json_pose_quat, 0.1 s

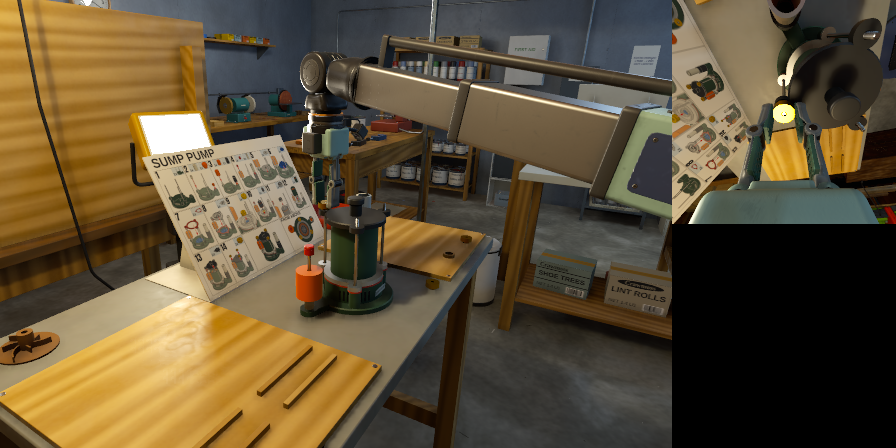R 808 -200 183, 0 0 -100, -98 21 0, 26. Base. Camera 372 487 406, 49 -81 -32, -86 -52 2
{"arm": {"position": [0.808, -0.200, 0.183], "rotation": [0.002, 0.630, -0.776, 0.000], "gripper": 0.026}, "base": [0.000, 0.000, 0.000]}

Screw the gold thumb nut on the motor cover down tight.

{"arm": {"position": [0.808, -0.199, 0.184], "rotation": [0.002, 0.627, -0.779, 0.000], "gripper": 0.000}}
